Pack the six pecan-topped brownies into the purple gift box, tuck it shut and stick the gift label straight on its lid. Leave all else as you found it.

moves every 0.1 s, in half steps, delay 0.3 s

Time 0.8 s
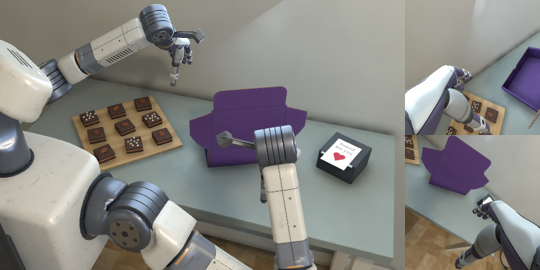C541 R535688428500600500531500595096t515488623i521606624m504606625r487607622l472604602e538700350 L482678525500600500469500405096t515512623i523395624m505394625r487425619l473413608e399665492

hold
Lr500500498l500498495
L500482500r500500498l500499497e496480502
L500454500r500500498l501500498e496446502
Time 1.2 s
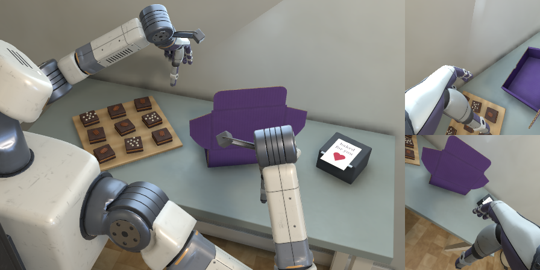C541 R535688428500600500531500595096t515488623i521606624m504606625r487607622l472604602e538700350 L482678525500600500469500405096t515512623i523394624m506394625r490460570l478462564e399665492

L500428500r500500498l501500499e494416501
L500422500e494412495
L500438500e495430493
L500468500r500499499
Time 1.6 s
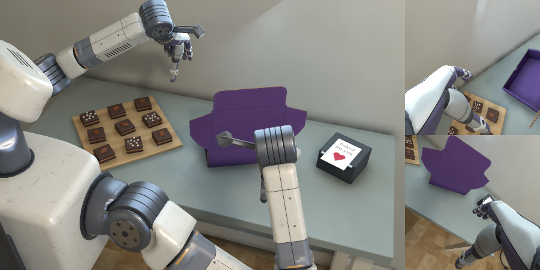C541 R535688428500600500531500595096t515488623i521606624m504606625r487607622l472604602e538700350 L482673525500600500469500405096t515512623i523394624m506394625r490461568l479461560e398661492

hold
hold
hold
B500500499
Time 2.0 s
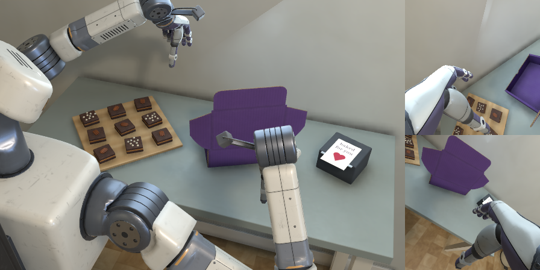C541 R535688428500600500531500595096t515488623i521606624m504606625r487607622l472604602e538700350 L482663525500600500469500405096t515512623i523394624m506394625r490460567l479461560e398648491

B500500490
B500500474
B500500456
L502500497 B499500441
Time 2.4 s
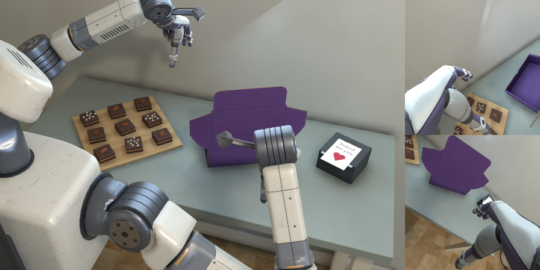C541 R535688428500600500531500595096t515488623i521606624m504606625r487607622l472604602e538700350 L482663524500600500469500405096t515512623i523394624m506394625r490460567l479461560e398648491

B499500432
B499500429
B500500431
B500500437
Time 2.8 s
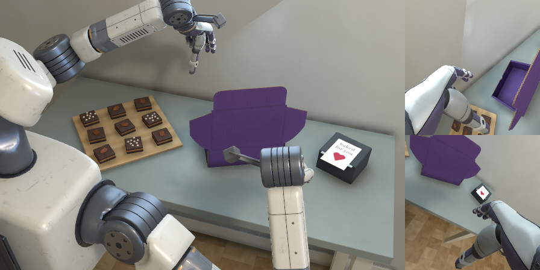C541 R540688411500600500544500590096t515488623i521606624m504606625r487607622l472604602e534700336 L500664514500600500456500410096t515512623i523394624m506394625r490460567l479461560e410648492

B500500449
B500500465
B500500483
hold
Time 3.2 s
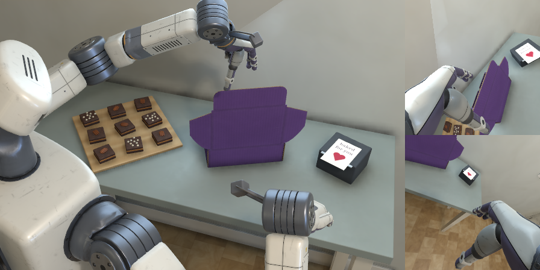C541 R543688386500600500560500580096t515488623i521606624m504606625r487607622l472604602e523700313 L523663494500600500440500420096t515512623i523394624m506394625r490460567l479461560e431648490

hold
hold
hold
hold
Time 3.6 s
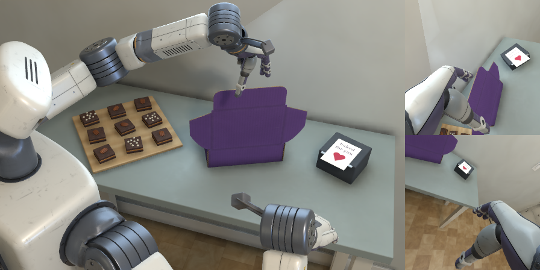C541 R543688379500600500563500577096t515488623i521606624m504606625r487607622l472604602e518700306 L528663489500600500437500423096t515512623i523394624m506394625r490460567l479461560e438648488

E505500
E526501
E559502
E593504
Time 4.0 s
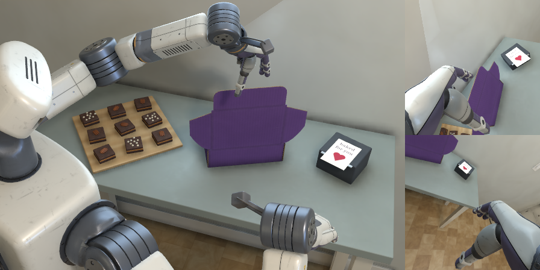C541 R543688379500600500563500577096t515488623i521606624m504606625r487607622l472604602e518700306 L528663489500600500437500423096t515512623i523394624m506394625r490460567l479461560e438648488

E618505
E625506
E612505
E581503
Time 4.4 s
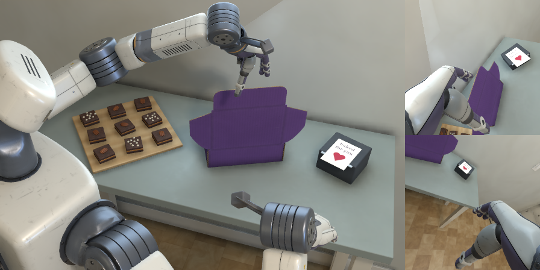C541 R543688380500600500563500577096t515488623i521606624m504606625r487607622l472604602e518700306 L528663489500600500437500423096t515512623i523394624m506394625r490460567l479461560e438648488

hold
hold
hold
hold
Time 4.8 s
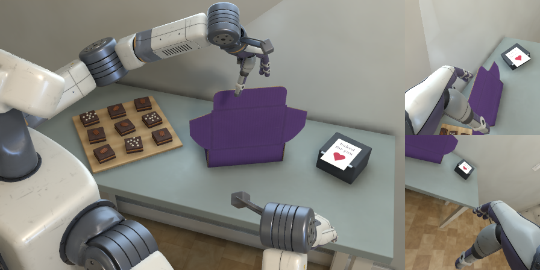C541 R543688380500600500563500577096t515488623i521606624m504606625r487607622l472604602e518700306 L528663489500600500437500423096t515512623i523394624m506394625r490460567l479461560e438648488

hold
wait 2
R502514538500494500500t500511501i500489501m500488500r500488500l500491504e507466484 L472478528500510500500t500489501i500515501m500512500e466480529
R504528577500490500500e522438482 L446462555500522500500e436476554
R501536604500486500500t500513501i500487500m500488500r500489500l500494503 L426478583500528500500t500487501i500512500m500512500e413496572
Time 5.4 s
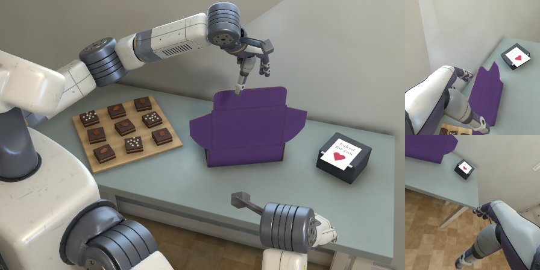C541 R543688380500600500563500577096t515488623i521606624m504606625r487607622l472604602e518700306 L528663489500600500437500423096t515512623i523394624m506394625r490460567l479461560e438648488

R500536607502486499500t500512500i500489500m500488500r500488500l501492503 L426520588498530501500t500488500i501511500m500512500
R503538607502486499500t500512500i500488500m500488500r500488500l501481503 L436560584498528501500t500488500i501512500m500512500
R506540605502486499500t500511500i500488500m500488500r500489500l500482502 L448580573500530500500t500489500i500512500m500512500e423580555
R505542604502486499500t500511500i500488500m500488500r500488500l500487500 L455596566500530500500t500489500i500512500m500512500
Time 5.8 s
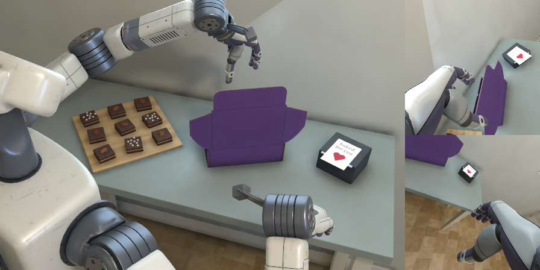C541 R544692391500600500559501581079t515500624i521593625m504594625r488595622l472596606e522691304 L520659497500600501428500430077t515500624i523410625m506406625r490460567l479461560e429645496

R506540601502488499500t500510500i500488500m500488500r500488500l500490500e545300561 L459602561500528500500t500490500i500512500m500512500
R506542601502488499500t500509500i500489500m500488500r500488500l500495500e539310593 L462606557500528500500t500490500i500506500m500512500
R504544602502486499500t500510500i500495500m500495500r500494500l500496500e535356619 L468610552500528500500t500490500i500505500m500505500
R504548602503486501500t500503500i500497500m500496500r500496500l500498500e531402628 L473612549500530500500t500501500i500502500
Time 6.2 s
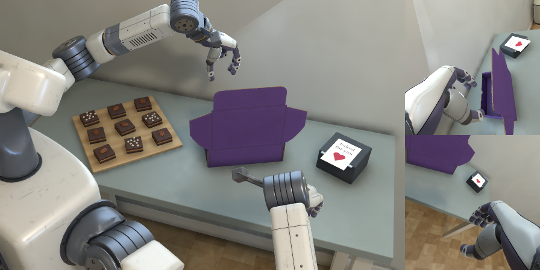C541 R545700410500600500551500586049t515514625i521577625m504578625r488579622l472576609e532666308 L510672511500600500416500445047t515486625i524425626m506422625r490460567l479461560e414659507

R504548602503486501500t500504500e526430635 L478612545500528500500t501490497i499508498m500506498r500500498l500500499
R503550600503486501500t501507498i500495499m500496499 L479614543499528498500t500497500i500501500m500502500r500500499l500500499
R501552597502486499500t500501500i500499500m500499500 L478616538499528498500t501487497i499505498m500505498r500500499l500500499
R502564590502486499500t499500500 L479618536500528500500t502479493i499509497m500509496r500500497l500500498
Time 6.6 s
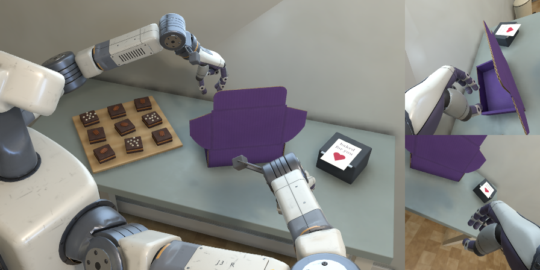C541 R545708429500600499544501590028t515525625i521568626m504568626r488568622l472570609e539635328 L503693522500600500407500462028t515476625i524433626m506431626r490460567l479461560e403672511

R504568577502486499500 L485612530500528500500t499503501i500497501m500498501r500500501l500500501
R504548546 L492574518500518500500
R502522520 L499534505r500500502
Lt500505501
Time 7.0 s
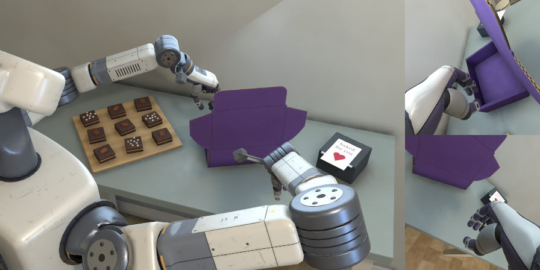C541 R546719448500600500535500594023t515527624i521565625m504566625r488567622l472569609e543630353 L499715529500600500402500480007t516462621i523441623m506439623r490460565l479461558e396683510

Rt501500500
R500498500 L500498500
R501500502
R506498499
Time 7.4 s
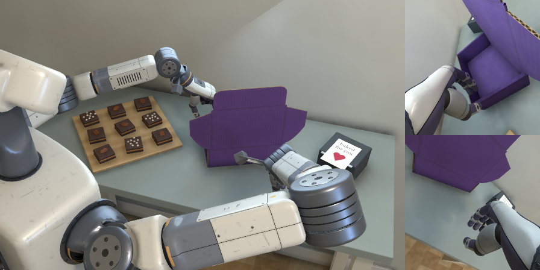C541 R546725454500600500532500595024t514527624i521566625m504566625r488567622l472569609e544632361 L498725532500600500401500488023t515472624i523434626m506433625r490460566l479461560e396688509

R513494490499502498500
R523490480501504497500
R531488470500506496500
R540486462500510496500e495488464
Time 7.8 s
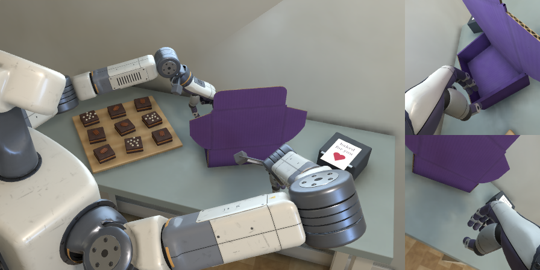C541 R546725454500600500532500595024t515527624i521566625m504566625r488567622l472569609e544632360 L498725532500600500401500488024t515472624i523434626m506433625r490460566l479461560e396688509

R548482455500512496500e492484458 L500500500
R554480445501514495500e490486448
R556480437501514495500e489492439
R556480430501516495500e486494434
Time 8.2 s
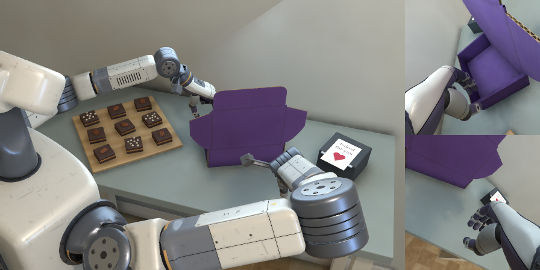C541 R552723449503600500535499594024t515527624i521566625m504566625r488567622l472569609e544631355 L498725532500600500401500488024t515472624i523434626m506433625r490460566l479461560e396688509

R554482426502516496500e484500430
R549486422503518498500e483506424
R544492421504518500500e481514421
R535498421505518501500e480522419
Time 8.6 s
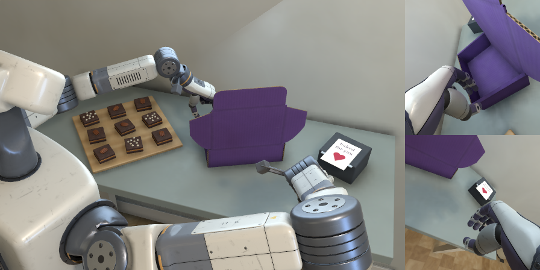C541 R563719437506600501544497590024t515527624i521566625m504566625r488567622l472569609e542629344 L498725532500600500401500488024t515472624i523434626m506433625r490460566l479461560e396688509

R524506423506516503500e478532420
R511514433509514507500e479542424
R501522443508512509500e481550432
R488530460510508513500e483562436
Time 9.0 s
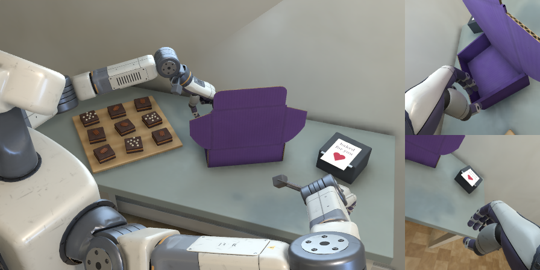C541 R571717422507600503554493584024t515527624i521566625m504566625r488567622l472569609e538632329 L498725532500600500401500488024t515472624i523434626m506433625r490460566l479461560e396688509

R476536475513504513500e486570448
R463542492514502515500e489580458
R453540511514498515500e492584467
R443538529515494517500e498586485
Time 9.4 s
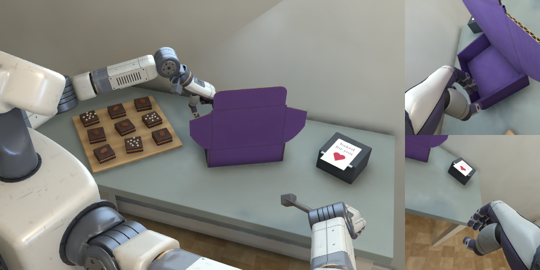C541 R572720411502600509561492579024t515527624i521566625m504566625r488567622l472569609e534641315 L498725532500600500401500488024t515472624i523434626m506433625r490460566l479461560e396688509

R435534543514490515500
R433528551511488514500e505584509
R432518558506486510500e510574522
R435512564504484507500e515568533
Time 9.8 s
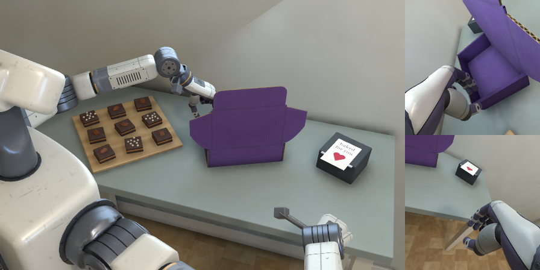C541 R563728413491598519561491578024t515527624i521566625m504566625r488567622l472569609e533657309 L498725532500600500401500488024t515472624i523434626m506433625r490460566l479461560e396687509

R442506560499484503500e517558541
R447502557496484500500e519548544
R454494552492486498500e522534550
R461490548491486496500e523526554
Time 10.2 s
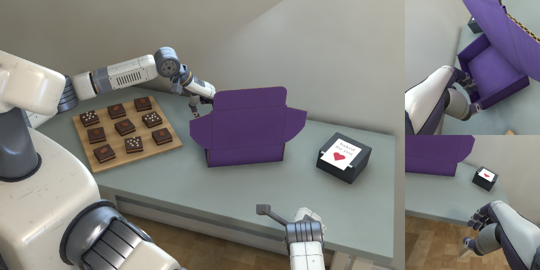C541 R550732423482596522555491583024t515527624i521566625m504566625r488567622l472569609e534672312 L498725532500600500401500488024t515472624i523434626m506433625r490460566l479461560e396688509

R464486545490488492500e521522551
R468484540489488490500e520516553
R471482538490488487500e520508553
R475482533490488487500e519502552
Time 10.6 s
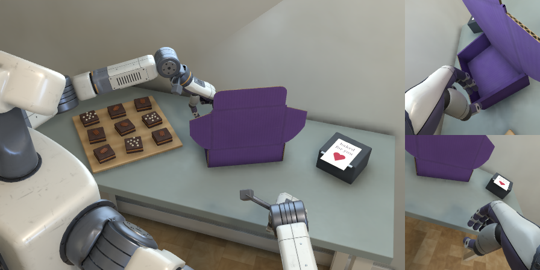C541 R541732434481597516546494588024t515527624i521566625m504566625r488567622l472569609e538679321 L498725532500600500401500488024t515472624i523434626m506433625r490460566l479461560e396688509

R478482529490490487500e518496550
R480480526491492489500e516494546
R484480524493492488500e514490540
R488482519494494490500e510494533
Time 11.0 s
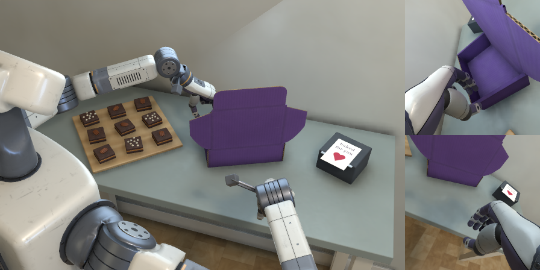C541 R535729441487599509539497592024t515527624i521566625m504566625r488567622l472569609e542682331 L498725532500600500401500488024t515472624i523434626m506433625r490460566l479461560e396688509

R490484515494494490500e508494530
R493488511495496491500e507492524
R495492508498496492500
R497494506
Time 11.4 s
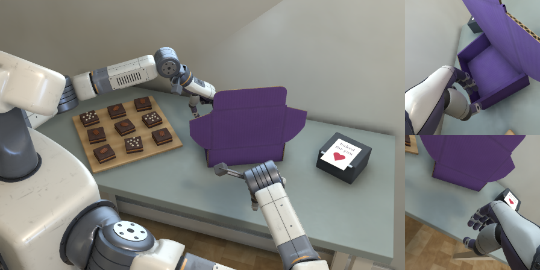C541 R532725445495600503534499594024t515527624i521566625m504566625r488567622l472569609e545680339 L498725532500600500401500488024t515472624i523434626m506433625r490460566l479461560e396688509

R498496504499500498500
R498498501
hold
hold
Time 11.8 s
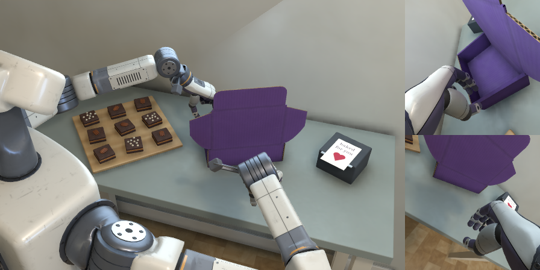C541 R531723447500600501531500595024t515527624i521566625m504566625r488567622l472569609e546679343 L498725532500600500401500488024t515472624i523434626m506433625r490460566l479461560e396688509

L502526499t500497499i500502499m500502499
L504552500t501491499i500505499m500504499r500500498l500500499
L502568499500502500500t500496500i500502500m500502500r500500499
L503560501t500493498i500503499m500503499r500500498l500500498
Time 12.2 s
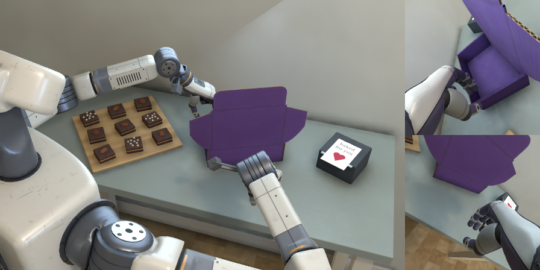C541 R531723447500600500532500595024t515527624i521566625m504566625r488567622l472569609e546679343 L498725532500600500401500488024t515472624i523434626m506433625r490460566l479461560e396688509

L500544500t499504501i500498501m500499501r500500501l501500501
L500526500t500504501i500503501m500504501
L500510500
Li500506500m500506500
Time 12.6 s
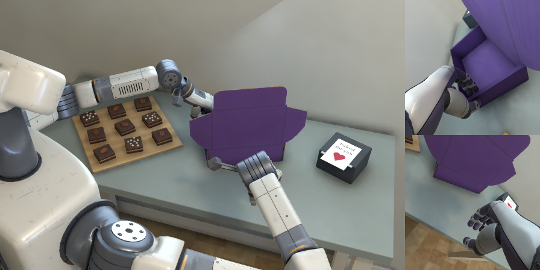C541 R531723447500600500532500595024t515527624i521566625m504566625r488567622l472569609e546679343 L498736532500600500401500489012t515465623i523438625m506437624r490460565l478461558e396692507

Li500507499m500506499
Li500507499m500506499
Li500506500m500505500
Li500505500m500504500
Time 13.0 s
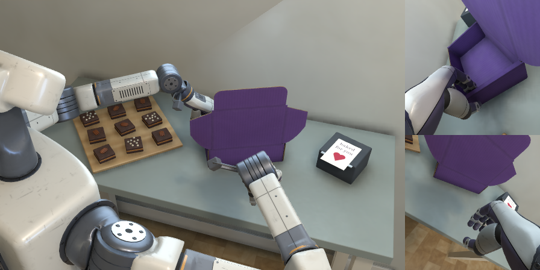C541 R531723447500600500532500595024t515527624i521566625m504566625r488567622l472569609e546679343 L499739532500600500401500489013t515470624i524442626m506442626r490460566l479461560e396694507

Lt500495499i499501499m500500499
Lt501488497i499503498m500502498r500500498l500500498
Lt501481495i498505497m500505497r500500497
L499500498500498500500t501483495i498507497m500507497r500500497l501500497e498494504
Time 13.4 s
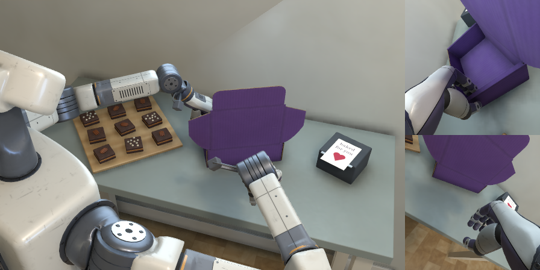C541 R531723447500600500532500595024t515527624i521566625m504566625r488567622l472569609e546679343 L499739532500600500401500489008t515471625i524448626m506448625r490460566l479461560e396694507

L496500486500490500500i498509496m499508496r500500497
L490500471500480500500i498510496m499509496r500500497l501500497
R500500500 L487500450500466500500r500500497
L485500435500454500500t502484495i498509497r500500497l500500498
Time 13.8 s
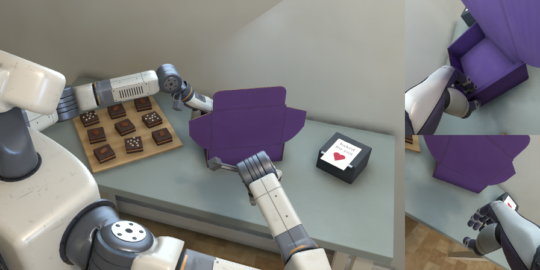C541 R531723447500600500532500595024t515527624i521566625m504566625r488567622l472569609e546679343 L498739531500600500401500488005t515466624i523447625m506447625r490460563l479461557e396694507

L489500425500448500500r500500497l500500498
L492500423498446501500
L497502425498446501500r500499498l500499498
L501500427500446500500
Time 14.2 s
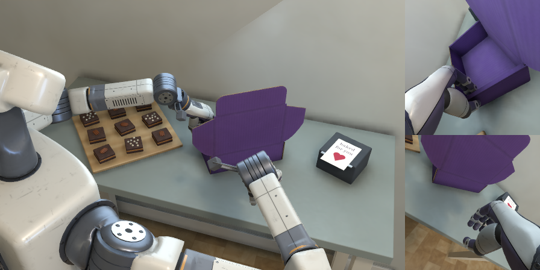C541 R531723447500600500532500595024t515527624i521566625m504566625r488567622l472569609e546679343 L496739522500600500406500465005t515467624i523448625m506447625r490460560l479461554e391695507

L507500429500446500500
L510500431500446500500i499508497r499499499l500499499e556520474
L516500433500446500500
L519500438500448500500
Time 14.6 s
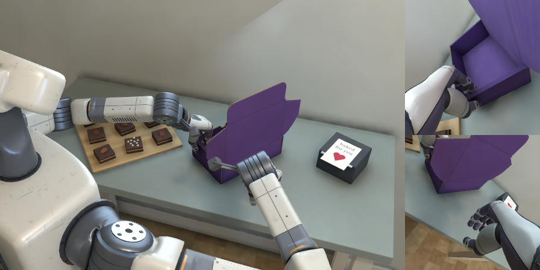C541 R531723447500600500532500595024t515527624i521566625m504566625r488567622l472569609e546679343 L495739508500600500424500435005t514467624i523448625m506447625r491460557l479460552e393700504

L518500448498458501500i498507497r500498499l500499499
L515500463498468501500t502487496i498505497m500507496r500499500
L508500482501482502500t501496499i499502499m500502499l500500501
L505500492500492500500t500501500i500499500m500499500r500501501l500501501
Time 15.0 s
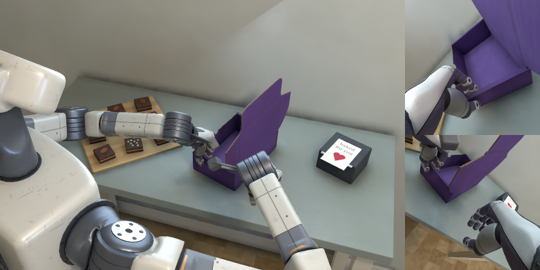C541 R531723447500600500532500595024t515527624i521566625m504566625r488567622l472569609e546679343 L498739495501600500451501413005t514467624i524448625m506447625r490459556l478459551e405704498

L500500500t500503500i500497500m500497500r500501500
Lt500505500i500495500m500495500
Lt501509500i500487500m500488500r500501504l500500502
Lt501504500m500490500l500500503
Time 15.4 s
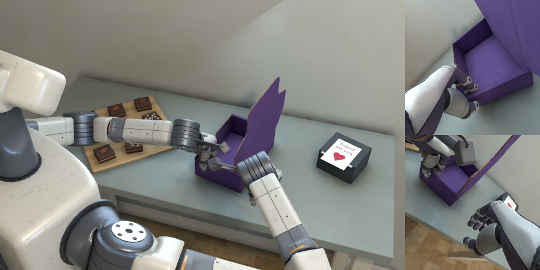C541 R531723447500600500532500595024t515527624i521566625m504566625r488567622l472569609e546679343 L500739492500600500461500408008t514469624i524447625m506445625r490458557l478459552e411706494

Lt501499500l501501503
Lt500497500r500499504l501502504
Lr500500504
L500494500r500499503l501501503
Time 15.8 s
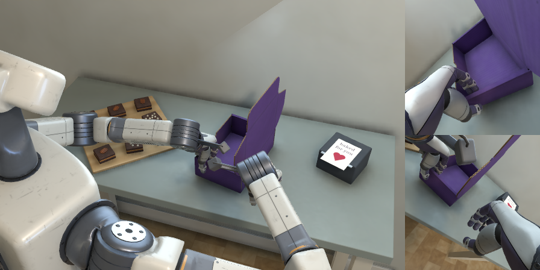C541 R531723447500600500532500595024t515527624i521566625m504566625r488567622l472569609e546679343 L500739492500600500460500408026t515476624i524435625m507434625r490460560l478459554e411706494

L500462500r500500502
L497426506t500506500i500494500m500494500l500500502e512466516
L480416533t500518500i500482500m500482500r500501501e491458531
L459434564501504502500t500520500i500480500m500480500
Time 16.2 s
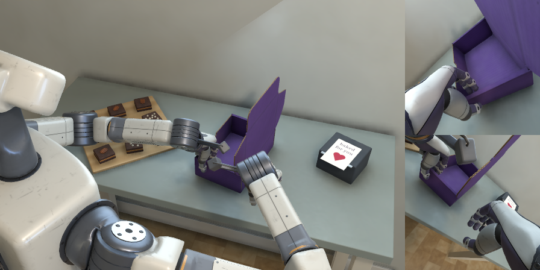C541 R531723447500600500532500595024t515527624i521566625m504566625r488567622l472569609e546679343 L500738492500600500460500408024t515473624i524434625m507433625r490459564l479461558e411706494

L440458591503514505500
R491500501 L433474600506524506500
R460502496 L431486603506530506500
R420506491 L431492603509532507500
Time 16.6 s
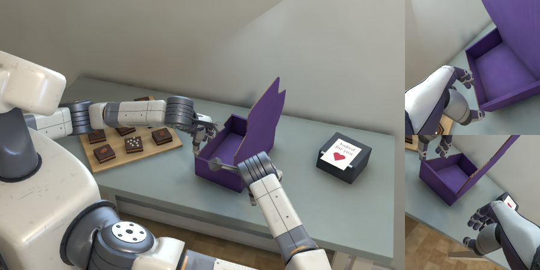C541 R531723446500600500532500595024t515527624i521566625m504566625r488567622l472569609e546679343 L495724499500600501459500409060t515491625i524415625m507415625r490460566l478461559e409700499

R396508496500498500500 L433496602509532507500e401472528
R389506509 L431500603509532507500e402470523
R394504530e499530589 L432502605506532506500
R403502548e495532610 L432506605506532506500
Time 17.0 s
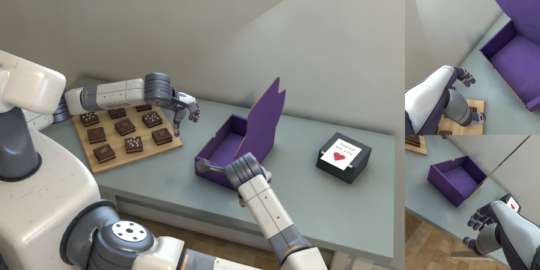C541 R522724446500600500532500595024t515527624i521566625m504566625r488567622l472569609e546681344 L482722519496600506442502419067t515494625i524413625m507412625r490460566l478461560e391695507

R420498568e487528624 L432506605507532508500
R437498586e481524625 L431510603509532507500
R459496601 L433510602509532507500
R479494605 L432514601508532505500
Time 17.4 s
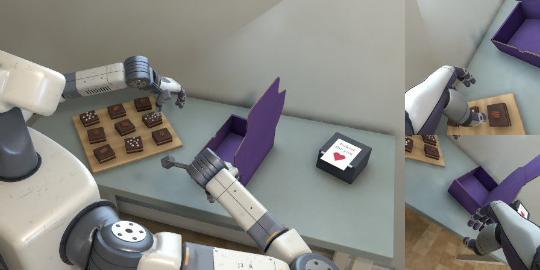C541 R502724452500600500531500595024t515527624i521566625m504566625r488567622l472569609e546686359 L469722539493599511426502433067t515494625i524413625m507412625r490460566l478461560e374690510

R498496608 L433518600509530507500
R510498608 L433524600509532507500
R523506605 L438538595509532507500
R526512596e475492556 L443546585508530505500
